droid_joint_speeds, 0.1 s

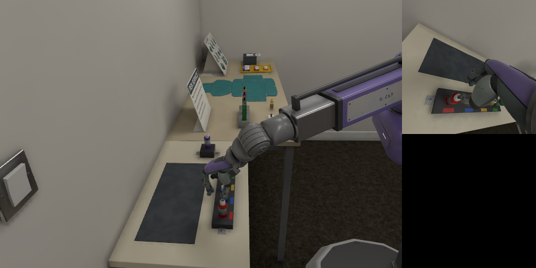R joints -36 80 99 -33 -59 63, 622 325 94, 0 0 -100, 97 -26 0, 26, tips 15 27 122, 23 68 123, 7 68 123, -8 32 79, -18 32 70. Torso joints 697. Base. Camera 423 1030 671, 28 -84 -46, -96 -29 -6

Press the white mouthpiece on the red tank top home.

[0.03, 0.11, -0.059, 0.05, -0.08, -0.10, 0.60, 0.001, -0.033, 0.002, 0.000, 0.037, 0.000, 0.000, 0.036, 0.000, 0.000, 0.000, 0.000, 0.000, 0.000, 0.000, 0.000, 0.000, 0.000, 0.00]
